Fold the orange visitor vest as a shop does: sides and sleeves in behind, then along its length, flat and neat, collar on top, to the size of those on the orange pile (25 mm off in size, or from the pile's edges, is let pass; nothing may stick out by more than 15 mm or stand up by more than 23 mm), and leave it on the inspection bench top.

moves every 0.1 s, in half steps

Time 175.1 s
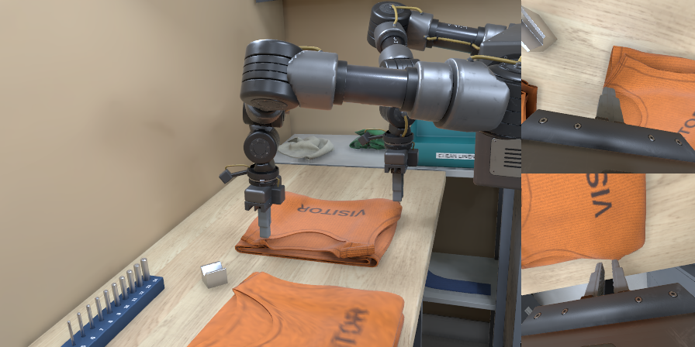C518 R570626548500600500537500593015e577527602 L488632523495600502537500593000e499534469

L499530497
L500528500
L500524500
L500520500
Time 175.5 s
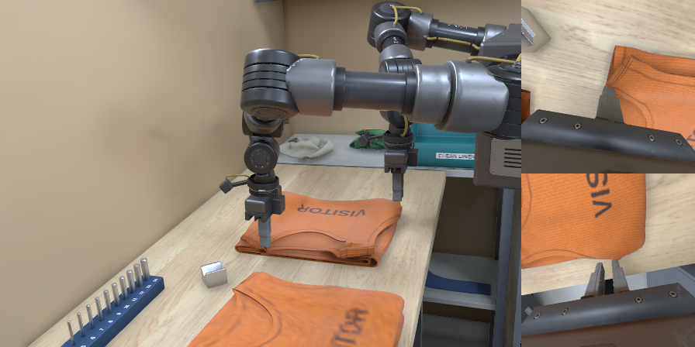C518 R570625549500600500537500593015e577527602 L488638523495600502537500593000e498538469

L502518501
L502516501
L500512500
hold
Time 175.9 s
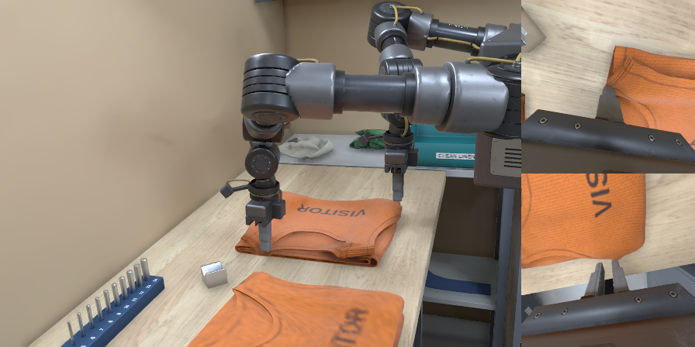C518 R570625548500600500537500593015e577527602 L488640523495600502537500593000e498539470

hold
hold
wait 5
L500496500
L500486500
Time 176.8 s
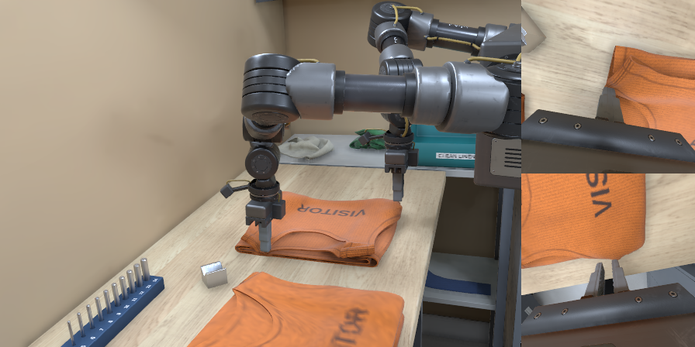C518 R570625548500600500537500593015e577527602 L488640523495600502537500593000e498539469

L500476500
L502470501
L503464499
L504460500
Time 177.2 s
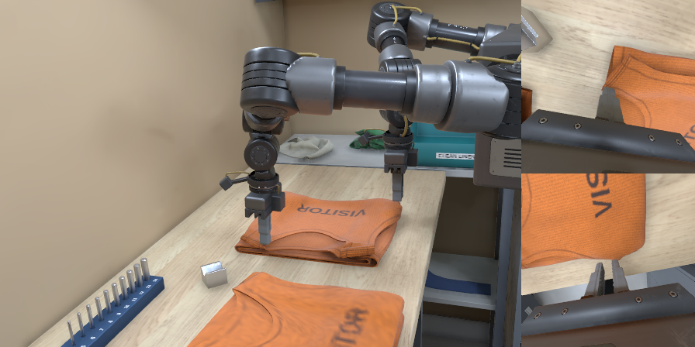C518 R570625549500600500537500593015e577527602 L488635523495600502537500593000e498536468

L511460501
L520464502
L524472502
L527482501
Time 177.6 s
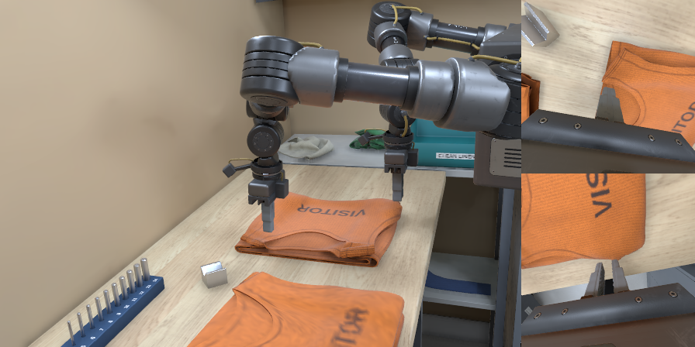C518 R570625549500600500537500593015e577527602 L491628523495600502537500593000e499532467

L527490501
L524494502
L515498501
L506498501
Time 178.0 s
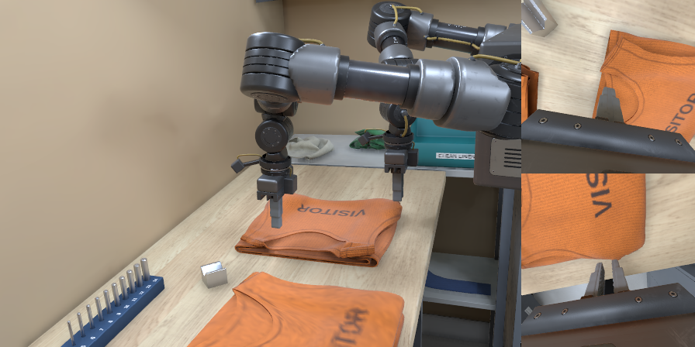C518 R570625549500600500537500593015e577527602 L496626523495600502537500593000e499530467

hold
hold
hold
L513500498e502492501
L526500494
